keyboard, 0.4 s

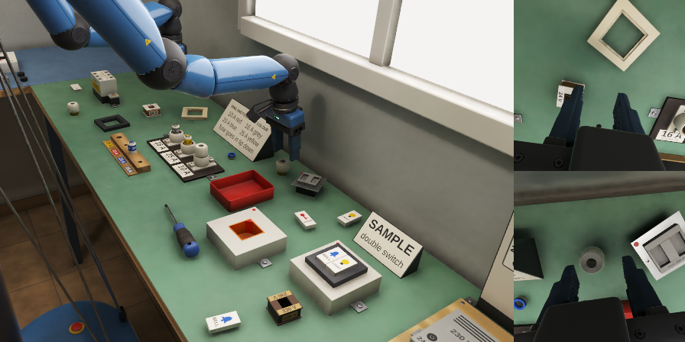R 102 559 1074, 11 99 9, 62 0 -78, 53. L -247 513 1442, 0 100 0, 53 0 -85, 38. Base. Camera 635, 2 50 86, 100 -4 0

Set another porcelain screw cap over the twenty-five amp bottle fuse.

R> a5 f35 w9 i1 q1 l1
